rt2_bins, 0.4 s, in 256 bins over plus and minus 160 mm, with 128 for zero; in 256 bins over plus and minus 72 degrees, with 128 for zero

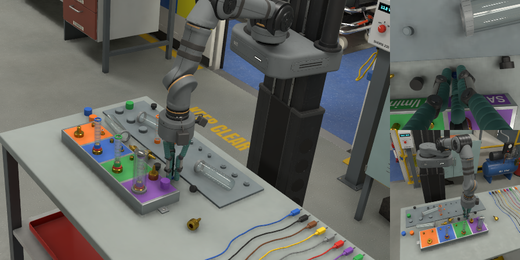R 514 253 14, -1 0 -100, -75 66 0, 11. Base. Camera 1232 1496 990, -46 -74 -50, -87 48 9

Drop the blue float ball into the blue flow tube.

0 129 128 137 128 128 128 238 128 128 128
